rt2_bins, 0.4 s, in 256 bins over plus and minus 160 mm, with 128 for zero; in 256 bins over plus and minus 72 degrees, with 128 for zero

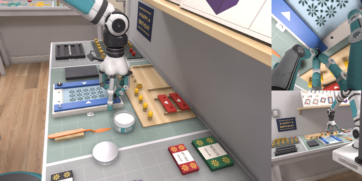R 540 -143 55, 0 0 -100, 92 -38 0, 6, tips 0 -10 144, 92 -30 144, 7 9 145, -7 9 145, -90 -29 145. Base. Camera 230 -668 462, 51 66 -55, 81 -58 6

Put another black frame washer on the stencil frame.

0 128 128 127 128 128 127 255 128 128 128 126 129 129 128 128 128 128 128 128 128 128 128 128 128 128
